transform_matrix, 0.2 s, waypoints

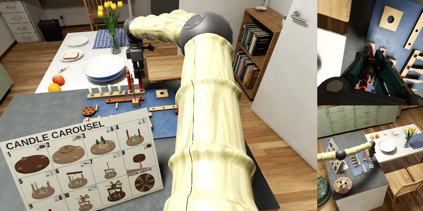R 998 -163 135, -1 0 -100, -100 -3 1, 14. Base. Camera 158 -214 698, 73 -3 -69, -8 -100 -4
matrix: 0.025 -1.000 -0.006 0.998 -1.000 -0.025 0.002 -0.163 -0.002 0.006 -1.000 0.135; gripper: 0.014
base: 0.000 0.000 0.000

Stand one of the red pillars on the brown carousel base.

matrix: 0.025 -1.000 -0.005 0.998 -1.000 -0.025 0.003 -0.163 -0.003 0.005 -1.000 0.144; gripper: 0.010
